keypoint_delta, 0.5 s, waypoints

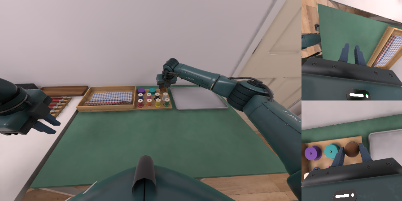R 86 378 567, -6 87 50, 99 -2 14, 42. L -324 286 190, -1 99 15, -4 -15 99, 18. Base. Camera 438, 0 66 75, 100 0 0

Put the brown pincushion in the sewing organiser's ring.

R501505500505500501496500500 L500500500
